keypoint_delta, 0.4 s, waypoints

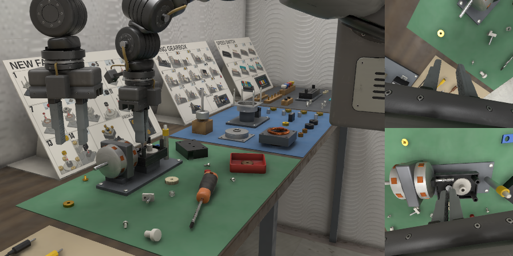R -117 252 849, -1 100 0, 33 0 94, 5. L -214 195 656, 0 100 0, 100 0 -8, 30. Base. Camera 345, 0 26 96, 100 1 0

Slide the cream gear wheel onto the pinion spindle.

R501492500494501486504501514 L500500500 B500500500
